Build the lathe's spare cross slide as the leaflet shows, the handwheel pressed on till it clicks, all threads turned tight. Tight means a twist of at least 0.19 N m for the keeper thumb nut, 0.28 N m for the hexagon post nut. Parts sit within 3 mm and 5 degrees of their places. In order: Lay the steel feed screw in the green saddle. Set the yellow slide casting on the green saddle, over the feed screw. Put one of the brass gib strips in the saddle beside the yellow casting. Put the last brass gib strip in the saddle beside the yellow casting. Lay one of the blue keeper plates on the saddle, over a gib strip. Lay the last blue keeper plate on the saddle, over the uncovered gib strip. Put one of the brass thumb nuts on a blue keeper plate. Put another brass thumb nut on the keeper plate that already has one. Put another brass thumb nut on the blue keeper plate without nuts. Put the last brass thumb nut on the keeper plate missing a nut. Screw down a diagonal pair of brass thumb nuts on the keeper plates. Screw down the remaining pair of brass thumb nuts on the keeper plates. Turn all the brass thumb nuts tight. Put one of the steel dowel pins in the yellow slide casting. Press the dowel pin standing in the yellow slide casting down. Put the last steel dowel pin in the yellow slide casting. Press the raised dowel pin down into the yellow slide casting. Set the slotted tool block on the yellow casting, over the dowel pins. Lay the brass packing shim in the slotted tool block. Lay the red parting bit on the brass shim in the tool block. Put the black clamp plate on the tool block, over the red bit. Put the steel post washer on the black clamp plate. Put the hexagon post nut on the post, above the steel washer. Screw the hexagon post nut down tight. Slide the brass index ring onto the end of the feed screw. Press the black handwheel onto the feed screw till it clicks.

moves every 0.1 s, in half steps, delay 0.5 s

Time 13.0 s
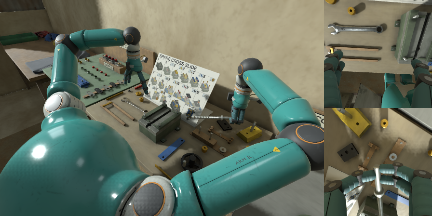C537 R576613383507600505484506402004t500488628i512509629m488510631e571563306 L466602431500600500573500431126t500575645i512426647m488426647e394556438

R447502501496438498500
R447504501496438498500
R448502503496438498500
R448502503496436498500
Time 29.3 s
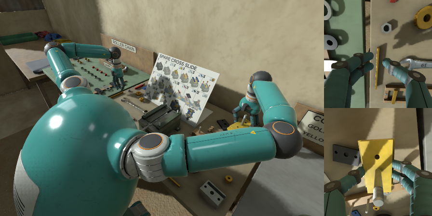C537 R593630394501600500552500414045t500469645i512531646m488531647e574577323 L429640491500600500573500431016t500517646i512484647m488484647e361572463

R399468511501492502500e495480524
R401470513501492502500e495484531
R400470515498492501500e493480542
R400470518498492501500e490476551
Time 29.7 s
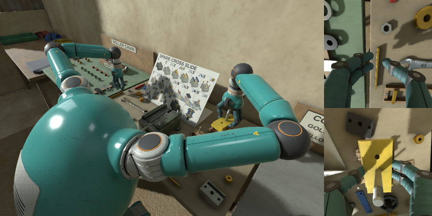C537 R572622393501600500556500417045t500469645i512531646m488531647e572572318 L429640491500600500573500431016t500517646i512484647m488484647e361572463

R402470522500492500500e486476559
R401472527501492502500e482476565
R405478529501492502500e477478571
R405482532500492500500e472478577
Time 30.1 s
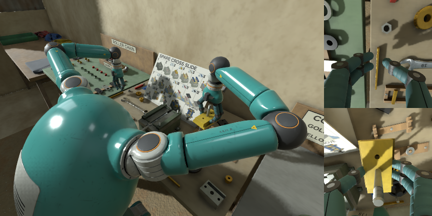C537 R550617395501600501561500421045t500469645i512531646m488531647e571569323 L429640491500600500573500431016t500517646i512484647m488484647e361572463

R404488535500494500500e465480582
R403494540501494502500e459484584
R412502539500492500500e459490577
R440524526e471502556
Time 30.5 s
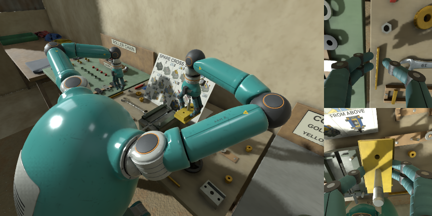C537 R528613400500600501566500425045t500469645i512531646m488531647e568564336 L429640491500600500573500431016t500517646i512484647m488484647e361572463

R469544512501498502500e489516530
R491530504e501514509
R500504500e501506502
Re500498497
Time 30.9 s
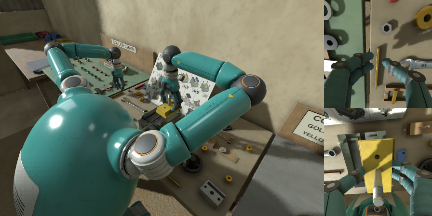C537 R509612407500600501569500428045t500469645i512531646m488531647e561560354 L429640491500600500572500431016t500517646i512484647m488484647e361572463

hold
R500492500
R500496500
R500500500497500500500
